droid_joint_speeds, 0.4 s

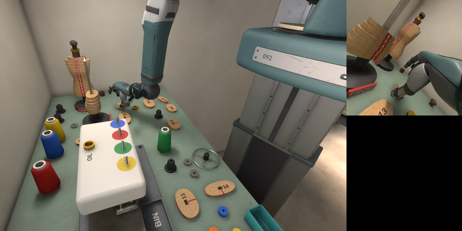R joints 79 87 86 -63 5, 201 -612 70, 15 -52 -84, 10 -84 54, 52, tips 15 1 124, 15 92 125, 6 44 74. Torso joints 867. Base. Camera 514 99 478, -59 -60 -54, -74 67 7

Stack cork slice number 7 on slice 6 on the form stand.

[0.17, -0.07, -0.36, 1.26, 1.11, 0.46, 0.000, 0.000, 0.000, 0.000, 0.000, 0.000, 0.000, 0.000, 0.000, 0.000, 0.000, 0.000, 0.000]
